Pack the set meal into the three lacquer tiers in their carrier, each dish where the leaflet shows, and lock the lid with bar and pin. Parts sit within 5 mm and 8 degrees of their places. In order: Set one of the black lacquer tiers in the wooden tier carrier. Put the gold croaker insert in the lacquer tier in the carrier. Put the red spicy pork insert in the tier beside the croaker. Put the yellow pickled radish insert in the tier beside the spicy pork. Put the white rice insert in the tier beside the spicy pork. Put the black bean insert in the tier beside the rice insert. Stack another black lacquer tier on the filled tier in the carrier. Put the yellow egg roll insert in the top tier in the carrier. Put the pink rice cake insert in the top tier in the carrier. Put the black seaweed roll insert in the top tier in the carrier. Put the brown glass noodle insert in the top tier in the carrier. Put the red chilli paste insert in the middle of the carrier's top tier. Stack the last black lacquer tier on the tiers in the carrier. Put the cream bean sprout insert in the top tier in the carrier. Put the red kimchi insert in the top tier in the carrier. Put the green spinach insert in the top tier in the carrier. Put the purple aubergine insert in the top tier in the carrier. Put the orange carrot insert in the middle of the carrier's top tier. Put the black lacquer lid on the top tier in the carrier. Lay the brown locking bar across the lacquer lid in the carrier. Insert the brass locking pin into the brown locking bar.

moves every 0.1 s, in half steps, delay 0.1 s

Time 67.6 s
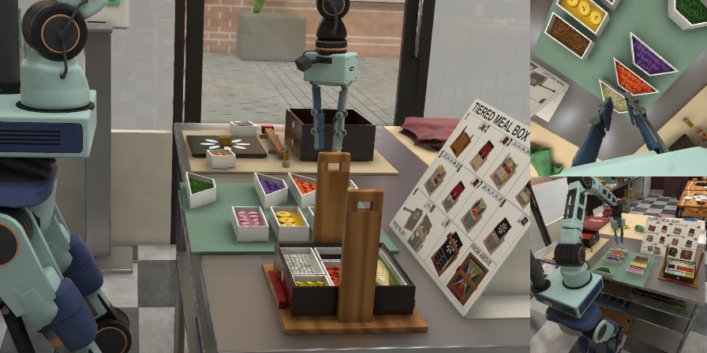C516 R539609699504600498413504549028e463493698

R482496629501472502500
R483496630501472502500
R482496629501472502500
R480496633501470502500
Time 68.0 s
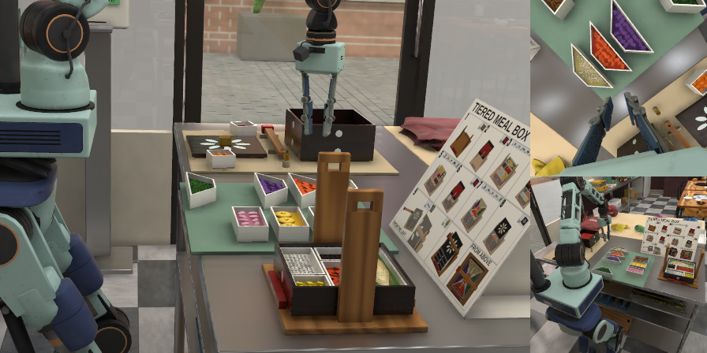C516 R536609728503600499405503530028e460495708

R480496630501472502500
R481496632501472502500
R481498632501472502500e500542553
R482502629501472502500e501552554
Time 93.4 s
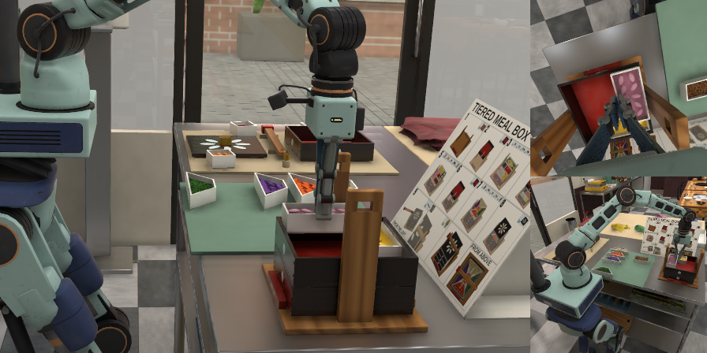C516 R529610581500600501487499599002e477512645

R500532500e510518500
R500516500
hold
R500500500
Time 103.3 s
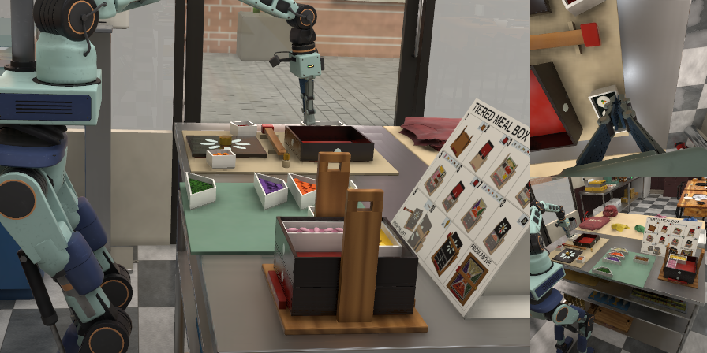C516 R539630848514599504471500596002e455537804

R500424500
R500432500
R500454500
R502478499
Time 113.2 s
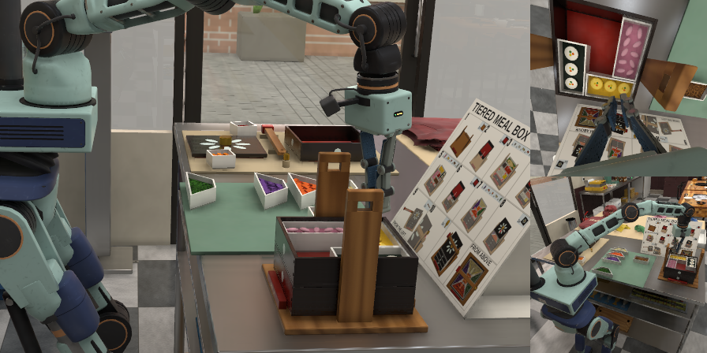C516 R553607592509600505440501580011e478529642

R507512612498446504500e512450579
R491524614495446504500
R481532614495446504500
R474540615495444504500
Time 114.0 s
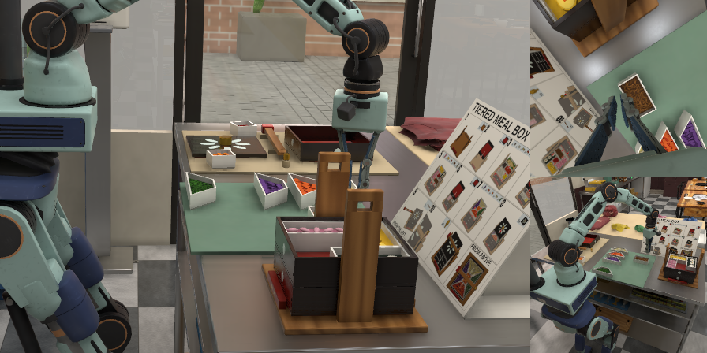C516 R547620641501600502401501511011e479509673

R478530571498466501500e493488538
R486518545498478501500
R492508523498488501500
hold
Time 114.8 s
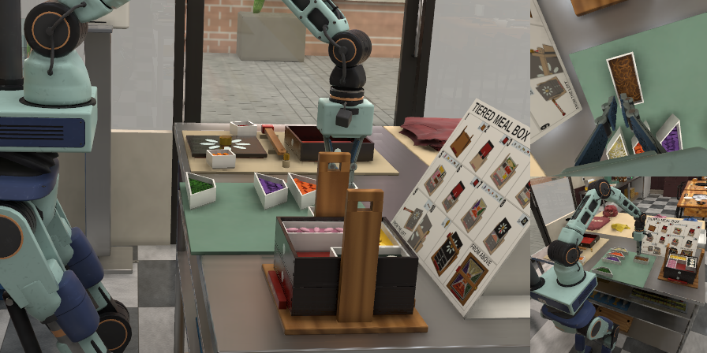C516 R543626655500600499401500487011e477505682

R502526499
R500530500
R501524502
R500516500
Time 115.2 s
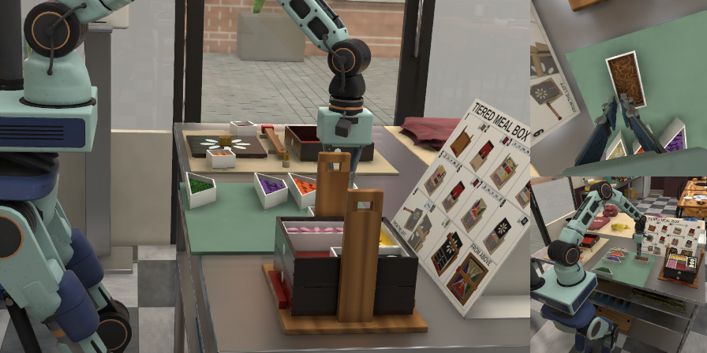C516 R543631655500600500401500487011e478507681

hold
R500502500500498500489
hold
hold
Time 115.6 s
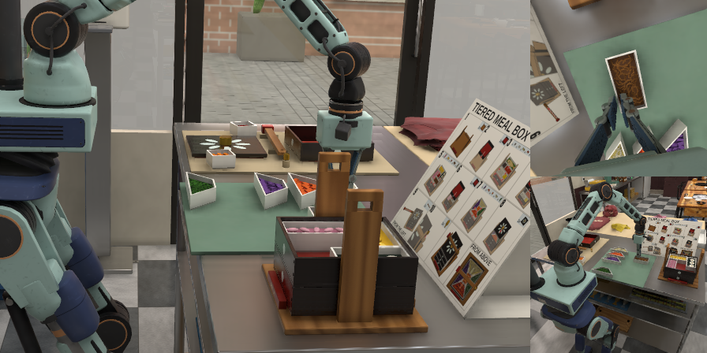C516 R543632655500600500401500486009e479508681

hold
hold
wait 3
R500486500
R500468500
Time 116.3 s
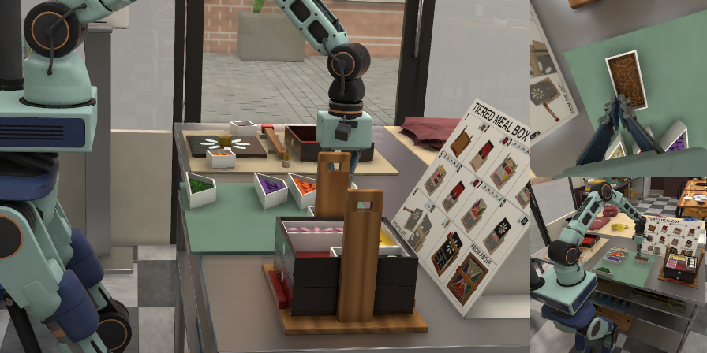C516 R543632655500600500401500486002e479508681

R502438499
R495422494
R470424467
R442438436e457450480
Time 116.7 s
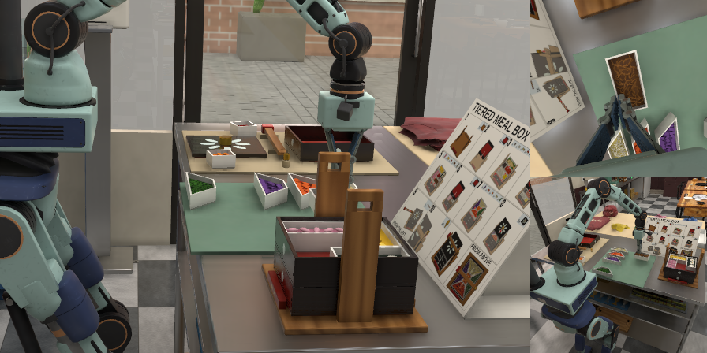C516 R543620654501600500401501486002e475502681

R426446415e453452470
R424454412
R425458404
R433462398
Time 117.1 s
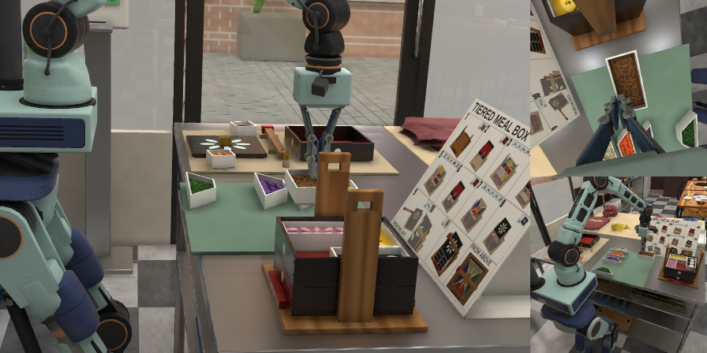C516 R529608638501600501401501486002e464491675

R448470391500500503500
R461476382
R480488377e512524446
R498496374
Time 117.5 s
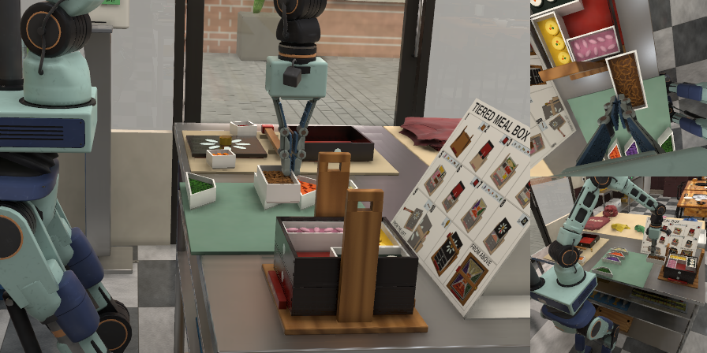C516 R517601614500600501401500486002e459489664

R522504376
R538508384
R554512402
R563514420
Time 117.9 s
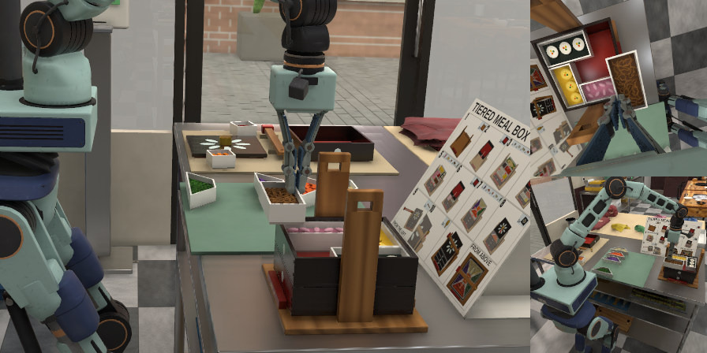C516 R520602588499600501401500486002e465501648

R552512449
R533506470
R516500488
hold
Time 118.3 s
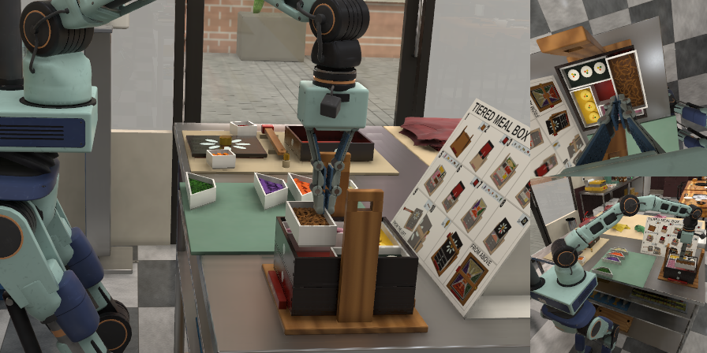C516 R530604575499600501401499486002e470519637

hold
hold
R500506497500502500500
R499514496
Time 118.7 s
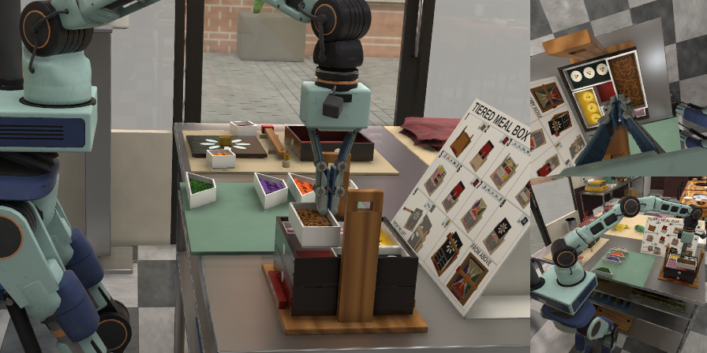C516 R531604575500600500401500486002e470519637

R498520494
R495520494
R496530495
R499542498
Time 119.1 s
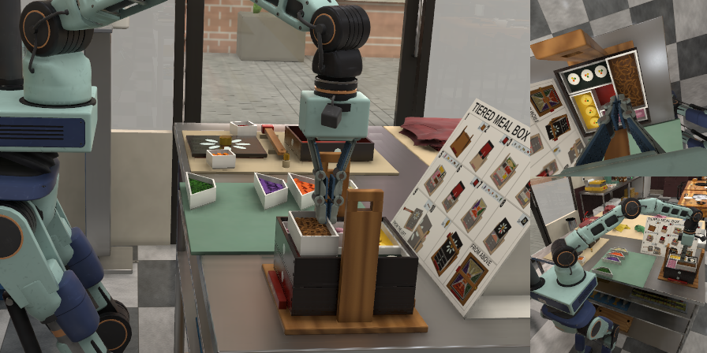C516 R530608574500600500401500487002e471521636

R500542500498502501500
R500530500
R500516500
hold
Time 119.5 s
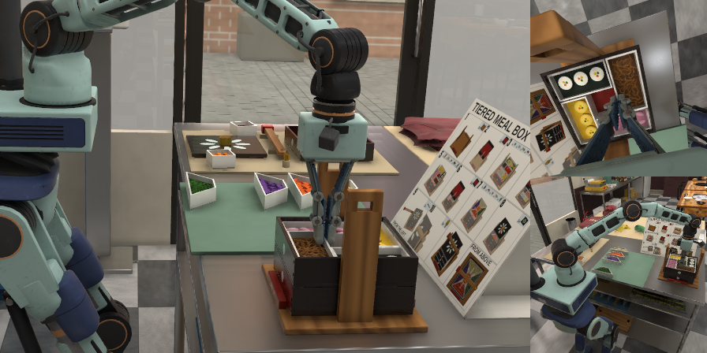C516 R530616573500600500401500488002e472524635

hold
R500500500500500500510
R500500500500500500505
hold
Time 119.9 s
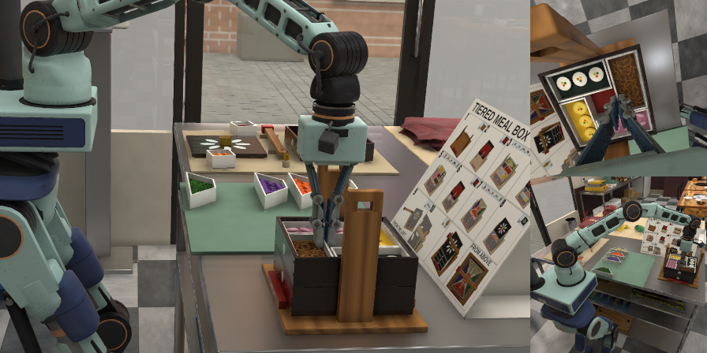C516 R530617573500600500401500488005e472524635

hold
R500498500
R500486500
R495472504
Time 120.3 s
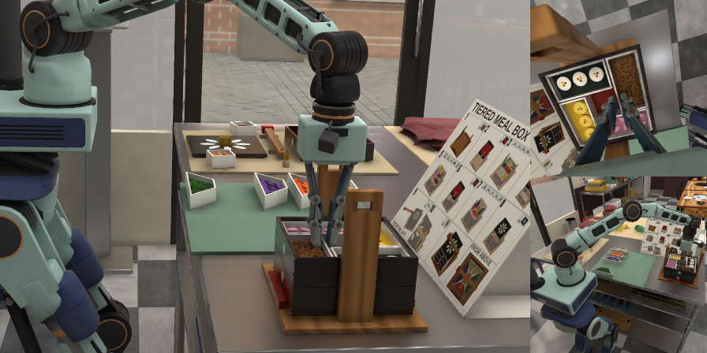C516 R530617573499600500401499488011e472524635

R476464525500498500500e492446529
R456464551500496500500e481412552
R442470579500494500500e470396567
R433478598e461394574
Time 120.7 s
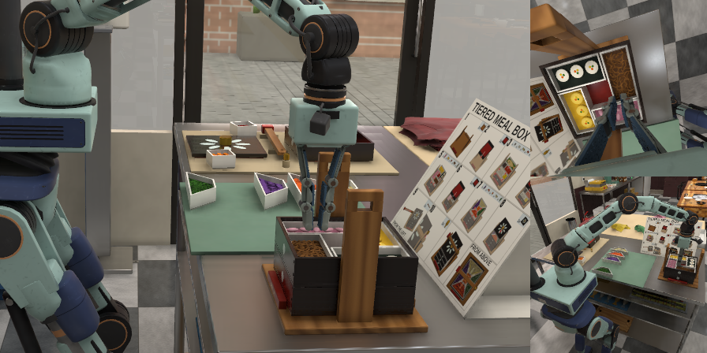C516 R525610579500600500401500486011e470513641

R444488615501496502500e460410577
R459496626501496502500e466430575
R473504628501496502500e471446572
R480508630501496502500
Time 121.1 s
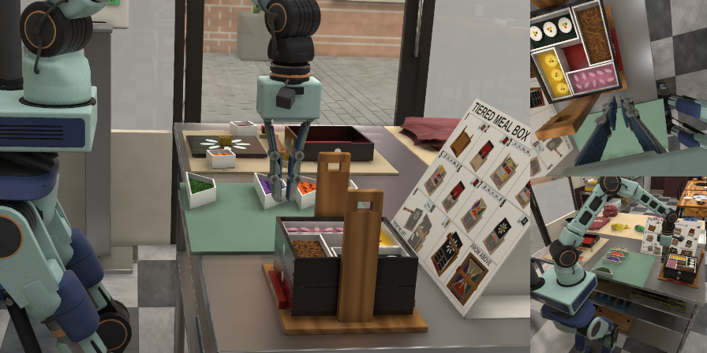C516 R513607602501600500401501483011e461493658

R483508630502496503500
R484508632501496502500
R485510629501496502500
R485510626501496502500
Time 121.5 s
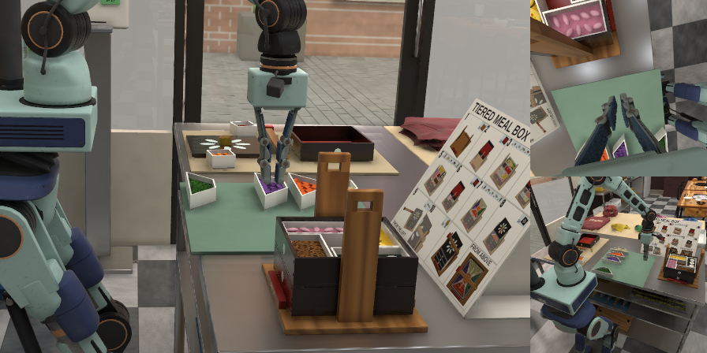C516 R510609631501600500402500480011e455484672

R486510628501496502500e479484556
R486510628501496502500e479486556
R486508628501496502500e480488550
R486510628503496500500e480490547
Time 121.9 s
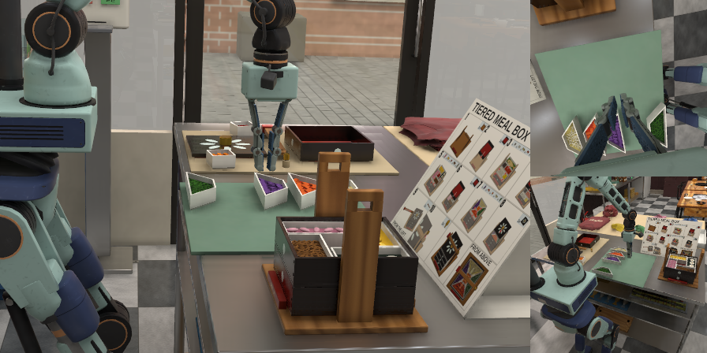C516 R507611658500600500403500477011e449480684

R486510628502496499500
R485510629500496500500
R485508629501496502500
R486510628503496500500
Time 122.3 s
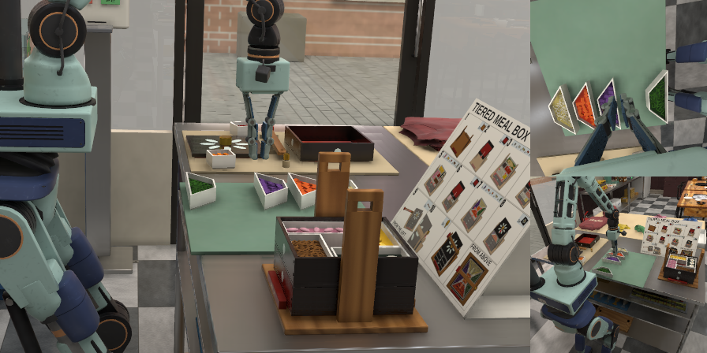C516 R504613687500600499403500474011e445478695

R486510628503496500500
R485510629500496500500
R485510629500496500500e492514559
R486510628502496499500e493516560
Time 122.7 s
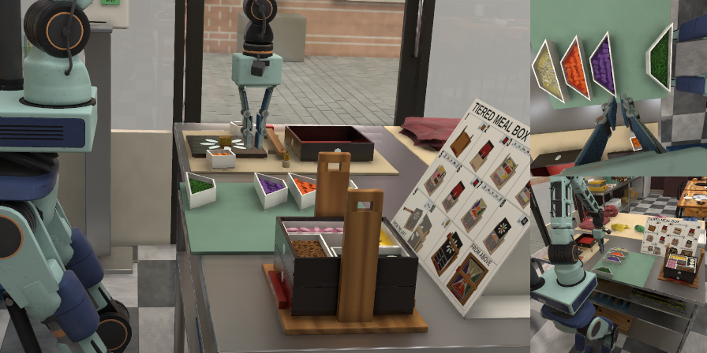C516 R501615715500600499404500472011e444480705

R485510626503496500500e496520558
R486510628503496500500
R486510631
R486510631502496499500
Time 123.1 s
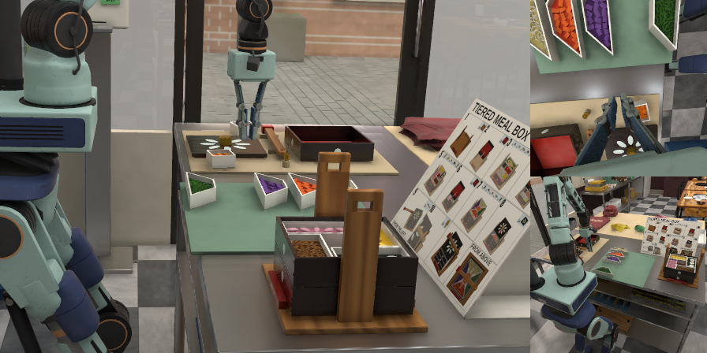C516 R498618742500600500405500469011e442484719

R485510626502496499500
R487510625503496500500
R487510625503496500500e494544562
R485510629502496499500
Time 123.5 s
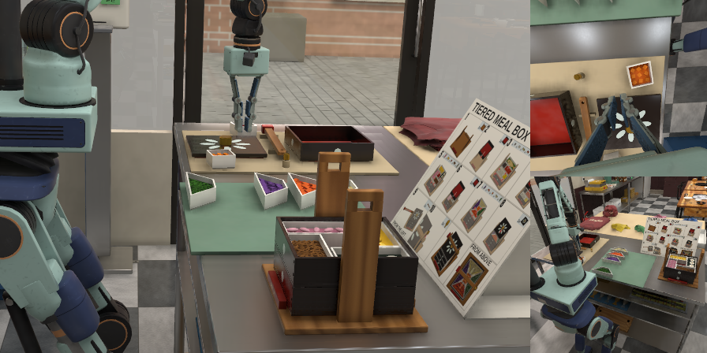C516 R495620771500600500406500466011e442492732

R485510629500496500500
R486510628502496499500
R488510627
R487510625503496500500
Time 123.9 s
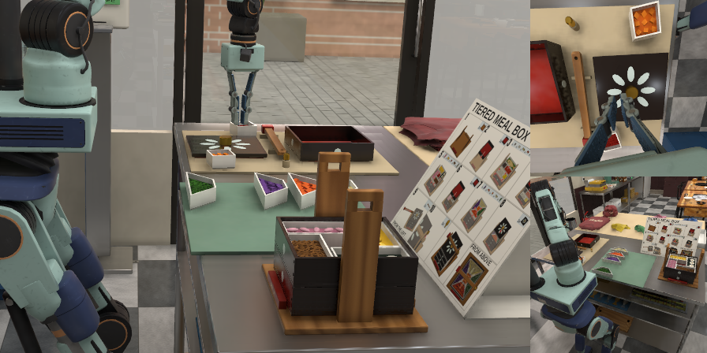C516 R492622799500600499407500463011e441504746

R489510616
R491508604502498499500
R492504573502498499500
R496502548
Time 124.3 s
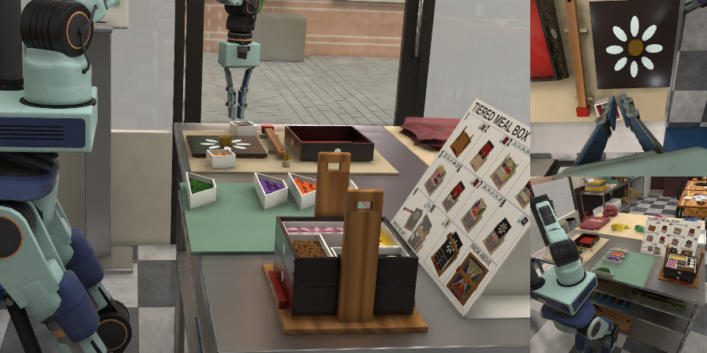C516 R489624824500600499408499461011e442523757

R501500522
hold
hold
hold
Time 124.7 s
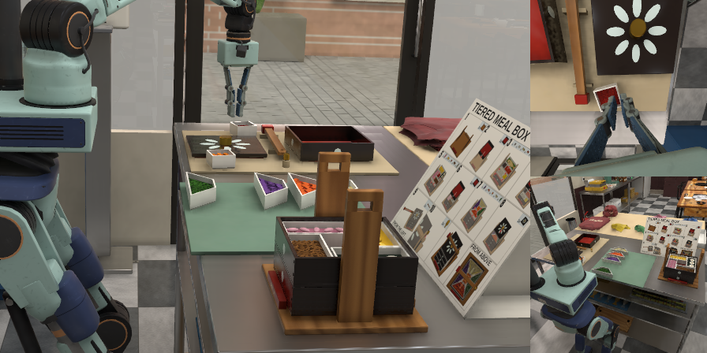C516 R488624830500600499408500461011e443530760

hold
R500508500
R499518498502498499500
R499526498
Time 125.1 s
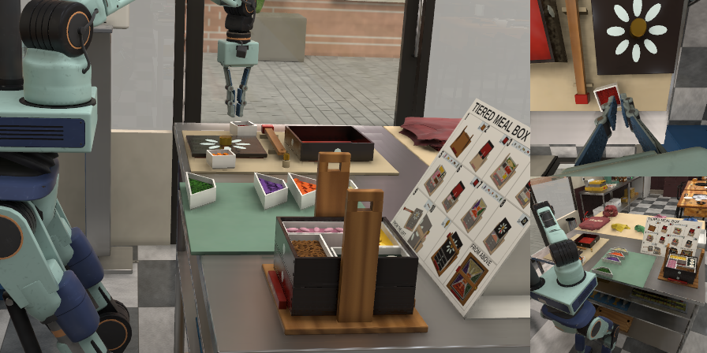C516 R488625830500600500408500461011e443530760

R500524500
R500524500
R502520499
hold
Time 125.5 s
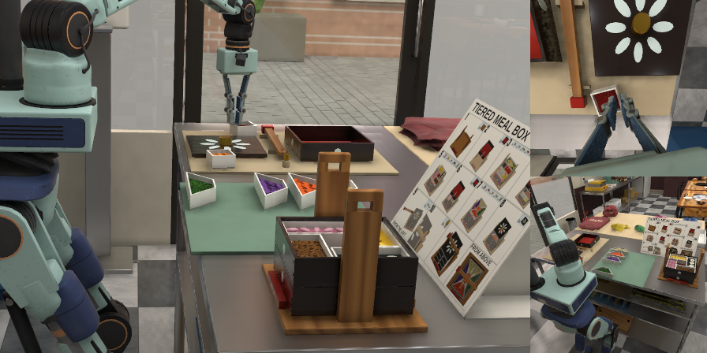C516 R488630830500600500408500460011e443532760

R500502500
R498500501500500500489
hold
R500498500
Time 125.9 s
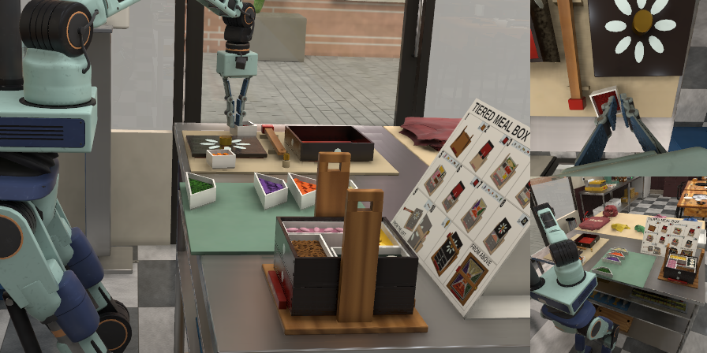C516 R488631830500600500408501460011e443532761

hold
hold
hold
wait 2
R500484500
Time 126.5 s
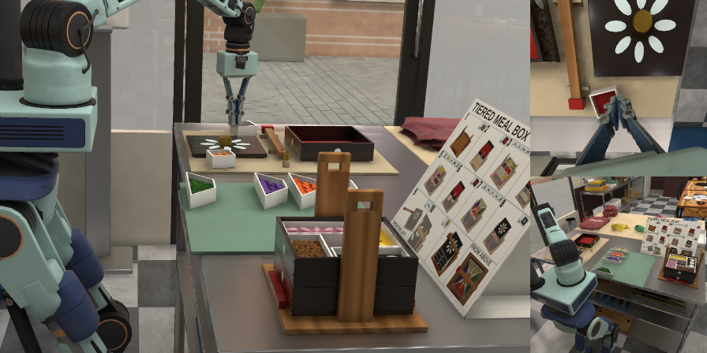C516 R488631830500600500408500460002e443532761

R500466500
R500440500e489472496
R501426492500502500500
R504440452500510500500
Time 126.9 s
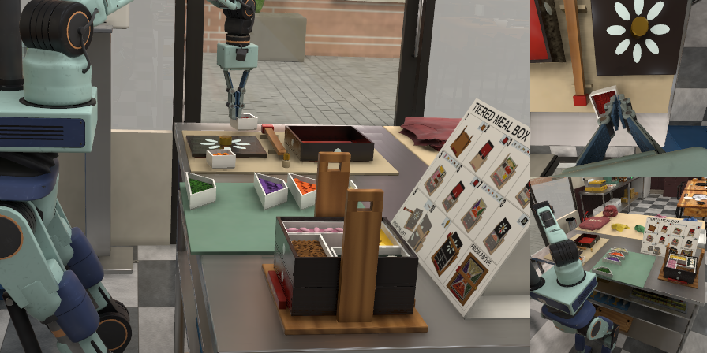C516 R488624830500600500408501460002e442529760

R509466406500520500500
R513484380498526501500
R514488372498528501500
R511492374498526501500e488428447
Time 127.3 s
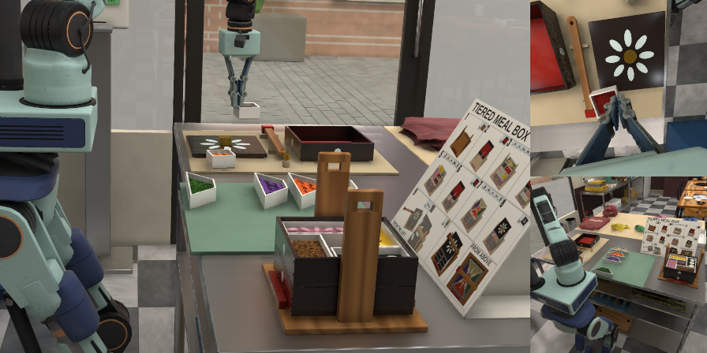C516 R490615813501600501404501472002e439509751

R513490370498526501500
R511490372497526502500
R512492373496524501500
R512492373497524500500
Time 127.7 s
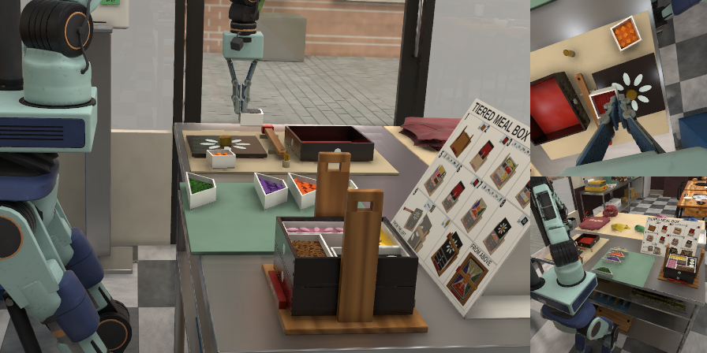C516 R493613785500600501400500492002e437494738

R514490372497526500500e493460448
R512490373498526501500e494466452
R512490373498526501500
R514490372498526501500
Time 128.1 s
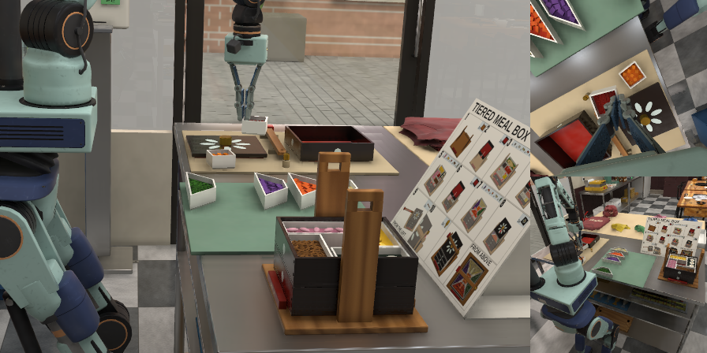C516 R495611757501600501401500511002e436484726

R514490372498526501500
R514490372497526500500
R514490372497526500500
R513490375498524501500e501488462
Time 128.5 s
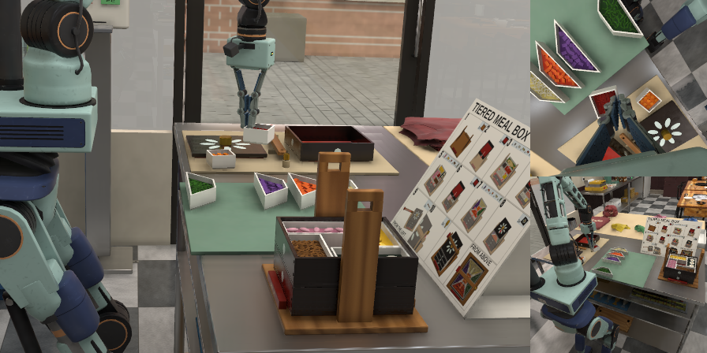C516 R498609729500600501405500531002e436479713

R512492373498524501500e504490465
R512492373497526500500
R512490373497526500500
R513490375499526498500
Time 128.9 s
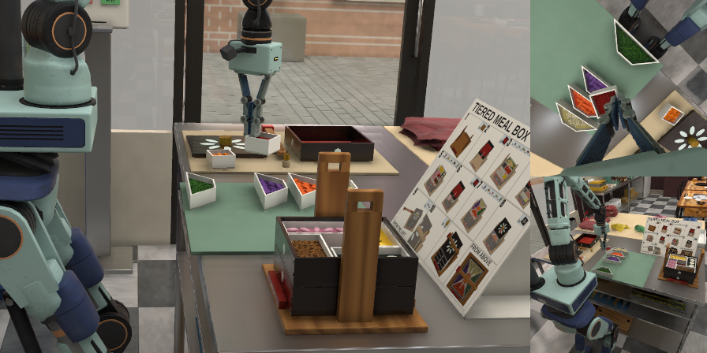C516 R500607702500600500413500549002e437476704

R513490375500526500500
R512492373498526501500
R513492375497526500500e531510474
R513492375497524500500e532512473
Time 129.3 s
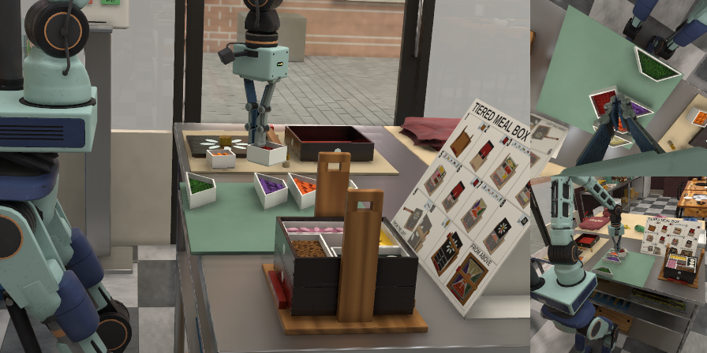C516 R503605674500600501424500565002e442476695

R514490372497526500500e538516467
R514490372500526500500e540520463
R513492375500526500500
R514492372499526498500
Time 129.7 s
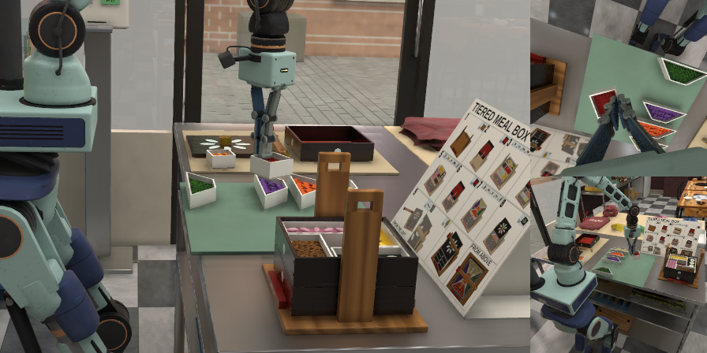C516 R506603647500600501438500578002e450480688

R515492371497526500500
R515492374497526500500
R519492376499526498500e547544442
R528492374499524498500
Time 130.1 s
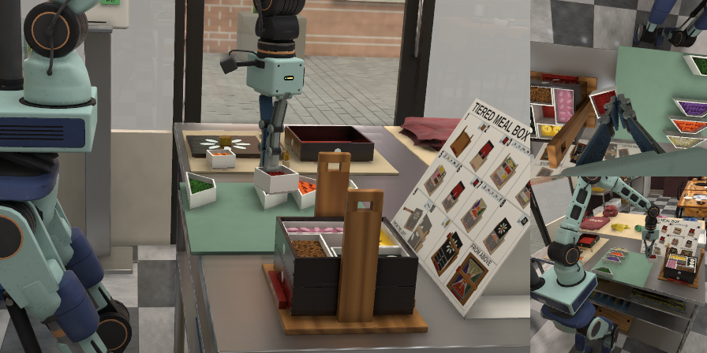C516 R509601619500600500454500589002e460487676

R537496380499524498500
R557502390499524498500
R577506402499524498500
R590512430496522498500
